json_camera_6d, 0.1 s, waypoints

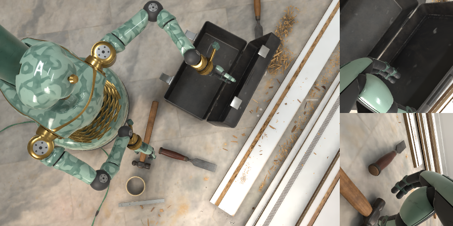R -112 179 1542, -20 47 86, 95 32 5, 44, tips 13 11 104, 20 68 106, 5 67 105. L 229 -125 1356, 86 50 9, 6 8 -99, 57, tips 13 -4 104, 20 -74 106, 6 -74 106. Camera 1644, -1 -13 -99
{"right": {"position": [-0.112, 0.179, 1.542], "rotation": [0.251, -0.824, 0.508, 0.947, 0.318, 0.049], "gripper": 0.044, "thumb": [0.013, 0.011, 0.104], "index": [0.020, 0.068, 0.106], "middle": [0.005, 0.067, 0.105]}, "left": {"position": [0.229, -0.125, 1.356], "rotation": [0.500, -0.865, -0.042, 0.060, 0.083, -0.995], "gripper": 0.057, "thumb": [0.013, -0.004, 0.104], "index": [0.020, -0.074, 0.106], "middle": [0.006, -0.074, 0.106]}}

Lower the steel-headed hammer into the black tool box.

{"right": {"position": [-0.132, 0.255, 1.516], "rotation": [0.029, -0.864, 0.503, 0.991, 0.090, 0.098], "gripper": 0.045, "thumb": [0.013, 0.010, 0.104], "index": [0.020, 0.068, 0.106], "middle": [0.005, 0.068, 0.105]}, "left": {"position": [0.189, -0.077, 1.375], "rotation": [0.700, -0.666, -0.257, -0.077, 0.287, -0.955], "gripper": 0.057, "thumb": [0.013, -0.005, 0.104], "index": [0.020, -0.073, 0.106], "middle": [0.006, -0.074, 0.106]}}
